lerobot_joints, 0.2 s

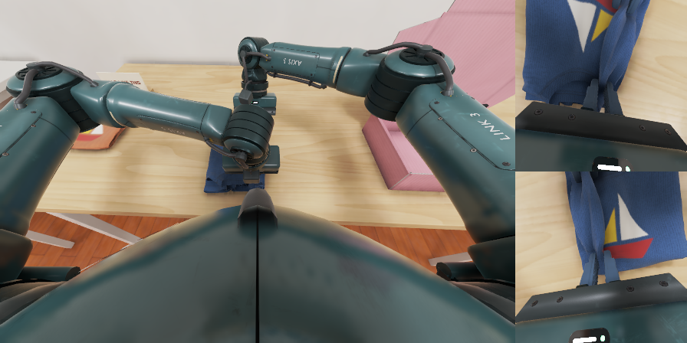R joints 91 3 -97 57 -71 95 -126, 486 8 802, -31 1 -95, 0 100 0, 13. L joints 87 18 -93 124 -112 94 106, 353 13 802, 32 0 -95, 1 -100 0, 13. Torso joints 251. Base. Head 0 55. Camera 101 0 1168, 57 0 -82, 0 -100 0
{"right_j1.pos": 90.6, "right_j2.pos": 2.8, "right_j3.pos": -97.0, "right_j4.pos": 57.2, "right_j5.pos": -70.8, "right_j6.pos": 94.9, "right_j7.pos": -125.9, "right_grip.pos": 11, "left_j1.pos": 87.0, "left_j2.pos": 18.0, "left_j3.pos": -93.0, "left_j4.pos": 123.8, "left_j5.pos": -112.2, "left_j6.pos": 93.5, "left_j7.pos": 106.1, "left_grip.pos": 11, "t1.pos": 251.1, "forward.pos": 0.0, "left.pos": 0.0, "turn_left.pos": 0.0, "pan.pos": 0.0, "tilt.pos": 55.0}

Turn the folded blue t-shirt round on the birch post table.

{"right_j1.pos": 90.4, "right_j2.pos": 3.8, "right_j3.pos": -97.2, "right_j4.pos": 58.2, "right_j5.pos": -70.9, "right_j6.pos": 94.7, "right_j7.pos": -126.0, "right_grip.pos": 19, "left_j1.pos": 86.8, "left_j2.pos": 16.7, "left_j3.pos": -93.1, "left_j4.pos": 122.4, "left_j5.pos": -111.7, "left_j6.pos": 93.8, "left_j7.pos": 106.0, "left_grip.pos": 36, "t1.pos": 250.5, "forward.pos": 0.0, "left.pos": 0.0, "turn_left.pos": 0.0, "pan.pos": 0.0, "tilt.pos": 55.0}
